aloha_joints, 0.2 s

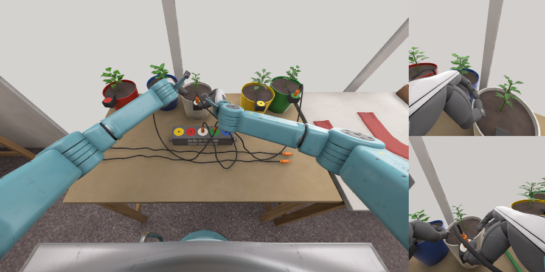R joints 64 20 -81 87 -3 -53 142, 631 6 164, 47 68 -56, 84 -54 6, 16, tips 19 25 107, 17 68 107, 6 43 68. L joints 59 16 -58 72 7 -57 114, 702 90 156, 49 -51 -71, -73 -69 0, 0, tips 17 -38 106, 19 -54 107, 7 -43 69. Torso joints 326. Base. Head 0 54. Camera 135 0 592, 59 0 -81, 0 -100 0
[1.031, 0.281, -1.006, 1.250, 0.121, -0.991, 1.991, 0.00, 0.017, -0.038, 0.106, 0.019, -0.054, 0.107, 0.007, -0.043, 0.069, 1.114, 0.353, -1.413, 1.515, -0.051, -0.933, 2.473, 0.17, 0.019, 0.025, 0.107, 0.017, 0.068, 0.107, 0.006, 0.043, 0.068, 0.326, 0.000, 0.000, 0.000, 0.000, 0.941]

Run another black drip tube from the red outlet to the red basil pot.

[0.999, 0.339, -1.000, 1.428, 0.119, -1.103, 2.009, 0.10, 0.017, -0.029, 0.107, 0.017, -0.065, 0.108, 0.006, -0.043, 0.074, 1.143, 0.482, -1.418, 1.601, 0.022, -0.834, 2.422, 0.16, 0.018, 0.026, 0.106, 0.017, 0.069, 0.108, 0.006, 0.043, 0.074, 0.326, 0.000, 0.000, 0.000, 0.000, 0.941]
